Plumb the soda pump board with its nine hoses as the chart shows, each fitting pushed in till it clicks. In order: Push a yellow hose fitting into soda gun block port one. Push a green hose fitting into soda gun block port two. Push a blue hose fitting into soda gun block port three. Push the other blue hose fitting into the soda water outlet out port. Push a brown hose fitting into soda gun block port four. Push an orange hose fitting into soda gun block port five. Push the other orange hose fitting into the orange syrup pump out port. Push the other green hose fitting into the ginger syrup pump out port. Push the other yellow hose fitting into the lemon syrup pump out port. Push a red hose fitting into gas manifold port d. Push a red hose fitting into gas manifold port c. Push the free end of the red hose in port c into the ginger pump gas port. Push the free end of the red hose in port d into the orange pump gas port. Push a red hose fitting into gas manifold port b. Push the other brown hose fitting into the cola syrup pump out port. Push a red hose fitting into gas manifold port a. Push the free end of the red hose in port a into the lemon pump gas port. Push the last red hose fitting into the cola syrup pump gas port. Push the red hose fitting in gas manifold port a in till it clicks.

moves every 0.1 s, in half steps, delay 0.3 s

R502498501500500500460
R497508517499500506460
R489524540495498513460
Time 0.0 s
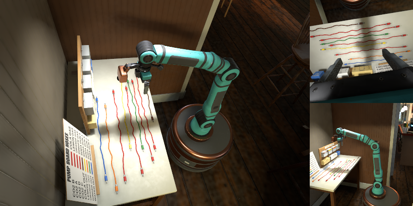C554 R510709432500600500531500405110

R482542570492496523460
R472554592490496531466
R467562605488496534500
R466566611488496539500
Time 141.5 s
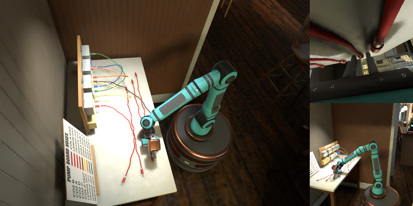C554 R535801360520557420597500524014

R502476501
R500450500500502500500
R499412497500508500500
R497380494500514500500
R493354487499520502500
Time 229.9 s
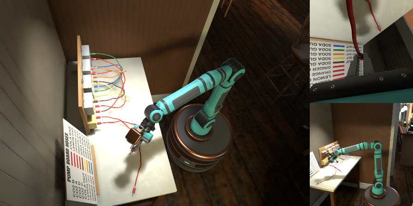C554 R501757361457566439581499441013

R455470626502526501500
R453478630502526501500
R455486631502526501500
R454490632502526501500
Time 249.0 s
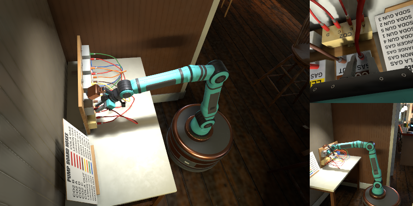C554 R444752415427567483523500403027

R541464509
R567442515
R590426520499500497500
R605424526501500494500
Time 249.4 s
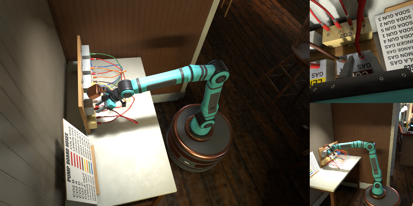C554 R446750416427567483523500403040

R613430526502500492500
R621442529502500492500
R626448529502500492500
R628452530502500492500
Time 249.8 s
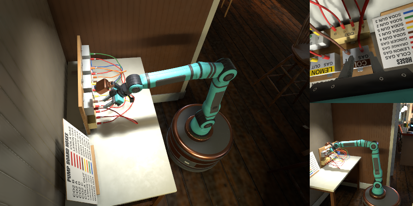C554 R461739419429568483523500403040

R628456530502500492500
R625458530501500494500
R620460530501500494500
R603466525501500494500
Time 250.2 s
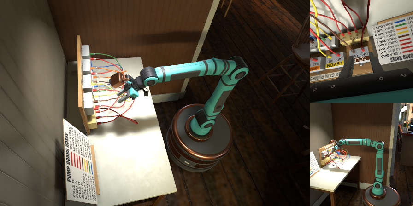C554 R482730424431571484523500403040

R579474519
R547484510
hold
R508498502
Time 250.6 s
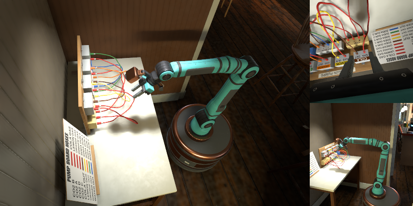C554 R501724428434573484523500403040

R503498502501500498500
hold
hold
R503498499
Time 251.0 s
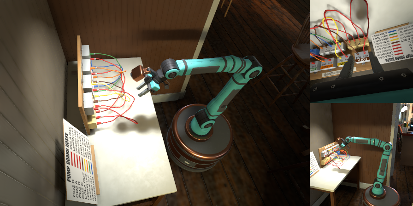C554 R505723429434574485523500403040

R498504492503500502486
R489516478511500504500
R477532460523500508500
R468546443534498510500
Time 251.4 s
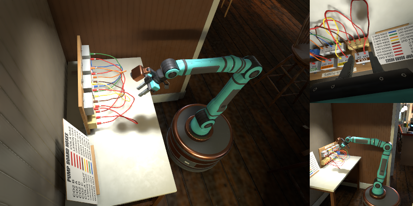C554 R505723429435574485523501403034

R463554431539498512500
R460554428541498513500
R458556427542498514500
R457558428543498513500
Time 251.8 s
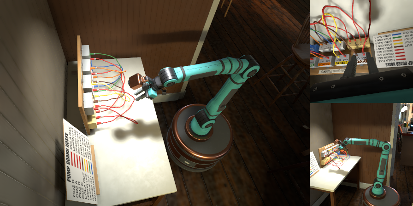C554 R500730421431573497523518404026

R455562432543498513500
R453564437542498514500
R448568446542498514500
R446570454542498514500
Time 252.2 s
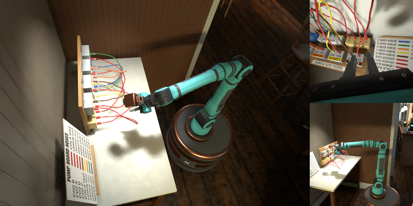C554 R493740409426566514522543412026

R441574463542498514500
R439576470542498514500
R437578481543498513500
R436578487543498513500
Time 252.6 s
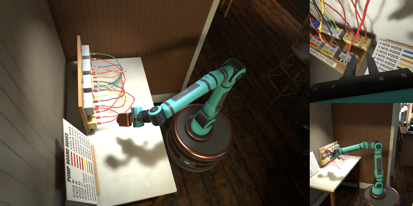C554 R483753400421554529518565426026

R434576495543498513500
R431574505542498514500
R432570519536498513500
R434566532528498511500
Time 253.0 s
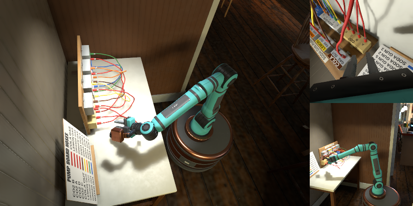C554 R472766397417540540514583446026

R442556539518498505500
R454542538
R471526527
R486512517
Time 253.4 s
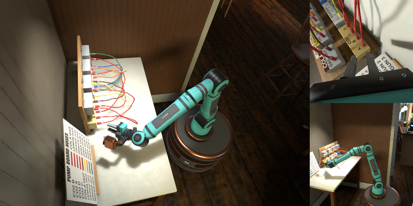C554 R460778401415527545509592462026

hold
hold
hold
hold
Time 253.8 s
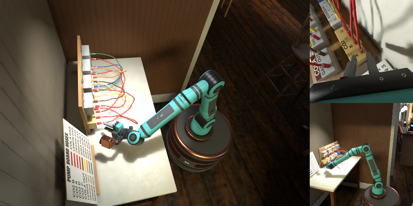C554 R456782404415526545509593463026

hold
R501496503
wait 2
R487500511
R470504520501502503500
R459508528
R458510527
R468508521500500500500
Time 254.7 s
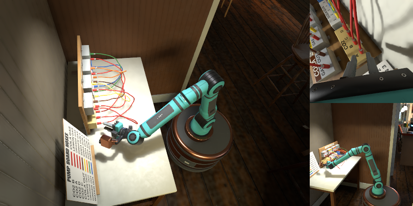C554 R454782406415526545508593463026

R478504515
R488500509
hold
hold
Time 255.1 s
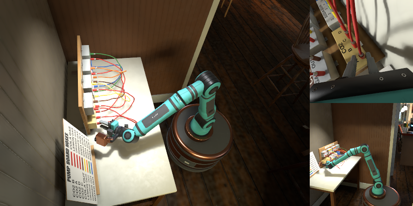C554 R448784410415525546508593464026

R502498501500500500474
hold
hold
hold
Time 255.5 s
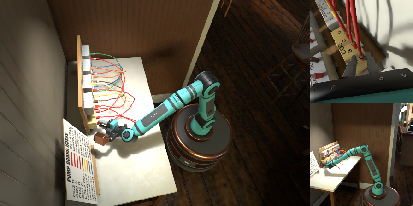C554 R447784410415525546508593464016

hold
R496496500
R491496500
R487496499499498502500
R484498500
hold
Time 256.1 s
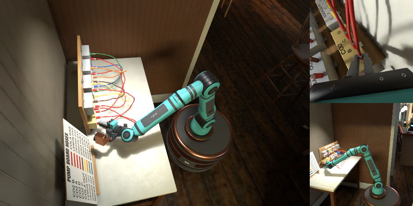C554 R447784410415526546508593464013

R489498499
R489496499500500500500
hold
hold
R488494500501496503500
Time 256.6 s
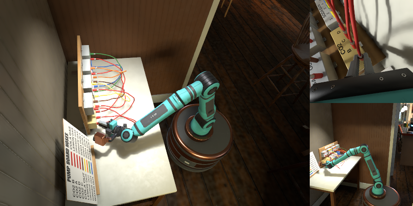C554 R447785410415526546508593463013

hold
R488496500
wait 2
R495496502
R499496502501496503514
R501496503
R506496501
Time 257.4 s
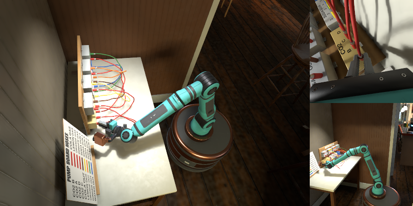C554 R447785410416526547508593463013

R523490492
R541482479
R563468462497500501500
R576456450493502501500
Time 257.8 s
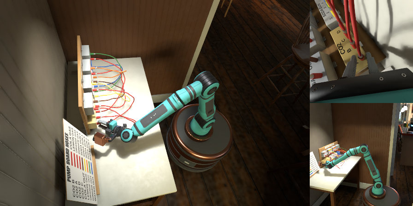C554 R447784409415525546508593464027

R576452446480506498500
R565454449470510497500
R557452459460512498500
R556450465455512498505
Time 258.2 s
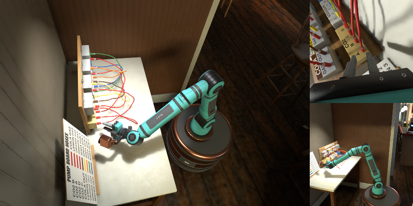C554 R458778402415527545507591460027

R558446473455512498500
R559444480455512498506
R561442486455512498500
R559440492454514497506
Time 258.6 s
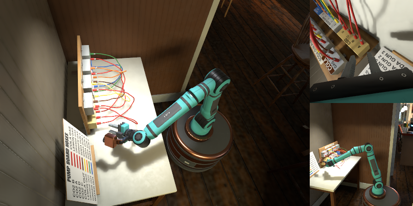C554 R469769394419540543504577436038

R560440495454512497500
R559440496455512495505
R560440499456512496500
R560440499455514498500
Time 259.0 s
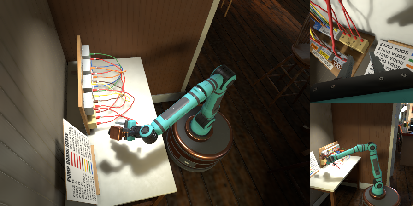C554 R478761392422550537500560420044

R559440501455514498500
R559440501455512498500
R559438505455512498500
R559440505455512498500
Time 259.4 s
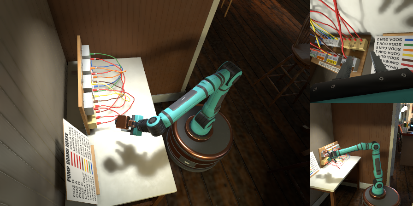C554 R488751392425560529494537407049

R556442506456512496500
R553446504461510497500
R535462503474508497500
R520478502487504499500
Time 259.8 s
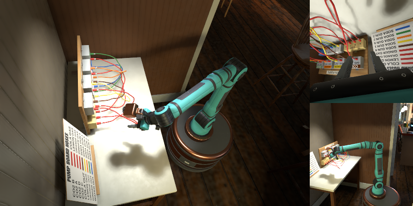C554 R498741392428567517487511401049

hold
hold
hold
hold
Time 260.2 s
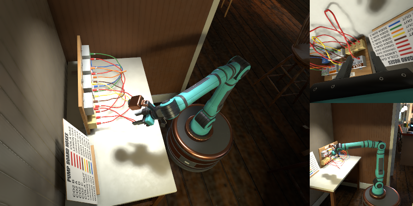C554 R502737392429569512484500401049

hold
hold
hold
hold
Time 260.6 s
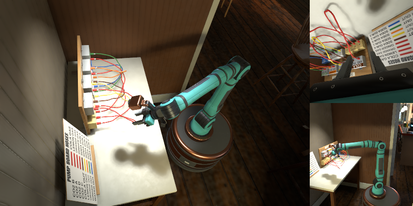C554 R502737392429569512484500401049

hold
hold
hold
